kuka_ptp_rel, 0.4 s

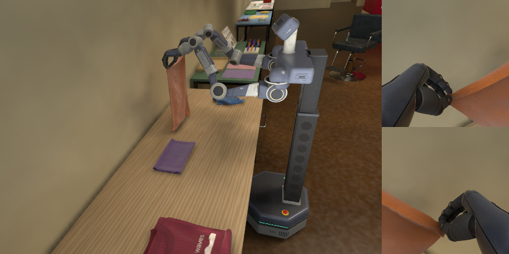R joints 12 97 -40 57 31 -80 26, 719 -132 1337, 42 0 -91, 91 0 42, 0, tips 17 45 122, 21 54 125, 4 54 125, -12 49 122, -27 52 109. L joints 6 93 -27 57 18 -83 19, 720 127 1336, 42 0 -91, -91 0 -42, 0, tips 15 -42 123, 22 -56 126, 4 -55 125, -12 -49 122, -28 -52 109. Torso joints 621. Base. Camera 114 1456 1801, 30 -79 -54, -95 -30 -9

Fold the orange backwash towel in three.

R: PTP_REL {A1 4.69, A2 -6.12, A3 -0.85, A4 14.47, A5 1.22, A6 -7.21, A7 4.33}
R: GRIP(0.2)
L: PTP_REL {A1 2.68, A2 -7.71, A3 -0.33, A4 14.91, A5 -0.27, A6 -8.30, A7 2.80}
SET_torso({t1 -1.0})
